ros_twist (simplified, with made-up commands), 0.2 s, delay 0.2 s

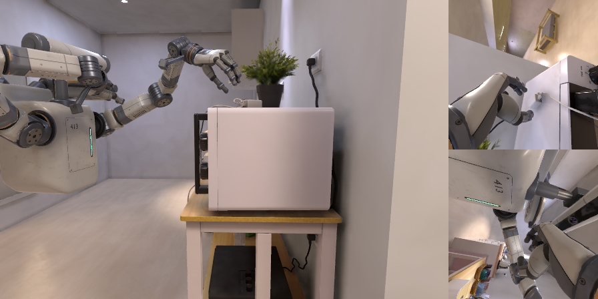R 220 24 1121, 26 89 -37, -91 35 20, 20, tips 16 22 106, 17 72 108, 7 43 74, -10 40 66, -22 39 59. L 613 -16 1162, 60 14 -79, -60 73 -33, 44, tips 15 -17 125, 24 -77 126, 7 -77 125, -10 -40 66, -22 -39 59. Camera 720 -820 1067, -15 98 -12, 99 15 0

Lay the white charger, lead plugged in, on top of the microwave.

right_twist: {linear: {x: 0.000, y: 0.000, z: 0.000}, angular: {x: 0.00, y: 0.00, z: 0.00}}
right_gripper: {position: 0.020}
right_thumb: {thumb_x: 0.000, thumb_y: 0.000, thumb_z: 0.000}
right_index: {index_x: 0.000, index_y: 0.000, index_z: 0.000}
right_middle: {middle_x: 0.000, middle_y: 0.000, middle_z: 0.000}
right_ring: {ring_x: 0.000, ring_y: 0.000, ring_z: 0.000}
right_little: {little_x: 0.000, little_y: 0.000, little_z: 0.000}
left_twist: {linear: {x: -0.016, y: 0.000, z: 0.006}, angular: {x: 0.00, y: 0.00, z: 0.00}}
left_gripper: {position: 0.044}
left_thumb: {thumb_x: 0.000, thumb_y: 0.000, thumb_z: 0.000}
left_index: {index_x: 0.000, index_y: 0.000, index_z: 0.000}
left_middle: {middle_x: 0.000, middle_y: 0.000, middle_z: 0.000}
left_ring: {ring_x: 0.000, ring_y: 0.000, ring_z: 0.000}
left_little: {little_x: 0.000, little_y: 0.000, little_z: 0.000}
